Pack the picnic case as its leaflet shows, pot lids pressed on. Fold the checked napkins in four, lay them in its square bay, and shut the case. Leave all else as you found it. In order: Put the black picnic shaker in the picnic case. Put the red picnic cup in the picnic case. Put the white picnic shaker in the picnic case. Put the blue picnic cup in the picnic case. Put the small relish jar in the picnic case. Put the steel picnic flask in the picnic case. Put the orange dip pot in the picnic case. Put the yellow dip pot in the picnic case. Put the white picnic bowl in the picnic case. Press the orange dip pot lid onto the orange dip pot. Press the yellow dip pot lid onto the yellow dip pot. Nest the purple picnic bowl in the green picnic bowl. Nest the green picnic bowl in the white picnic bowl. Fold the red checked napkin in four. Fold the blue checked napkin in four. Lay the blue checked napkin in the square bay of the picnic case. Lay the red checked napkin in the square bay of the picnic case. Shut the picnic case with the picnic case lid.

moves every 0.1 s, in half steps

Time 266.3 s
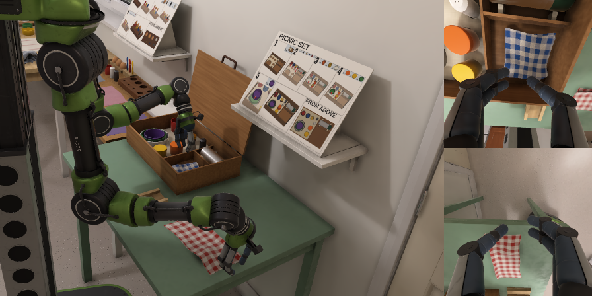C530 R535728483500600501425501433032t500475645i512524647m488524646e438683486 L487724638500600501557500418028t500523646i512478647m488478646e408682600

L524492382498498500500
L524498378
L524500378498496500500
L526498379
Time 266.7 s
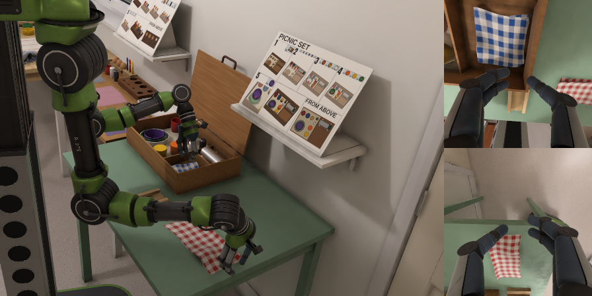C530 R535728483500600501425501433032t500475645i512524647m488524646e438683486 L492722614500600501559500419028t500523646i512478647m488478646e403683595

L526500379
L526500379498498498500
L526504379
L526510381498498500500
